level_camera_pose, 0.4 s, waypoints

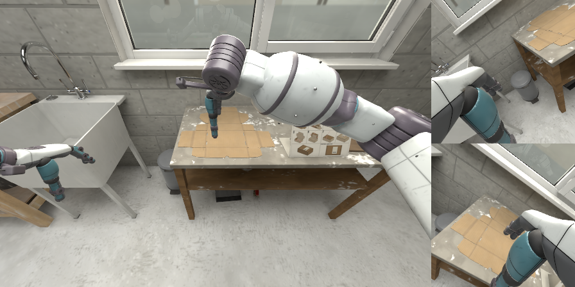R -3 319 464, 0 100 0, 0 0 100, 119, tips 21 -13 152, 30 130 154, 6 130 155. L -469 422 292, 0 100 0, 0 0 -100, 119, tips 21 13 152, 30 -130 154, 6 -130 154. Base. Head 0 43. Camera 1360, 0 68 73, 100 0 0
R499580366500600500500500600119t500500500i500500500m500500500 L383605323500600500500500400119t500500500i500500500m500500500 B500500500 E500500

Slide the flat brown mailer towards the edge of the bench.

R523594384500600496500504600119 L403610350500600497497497400119
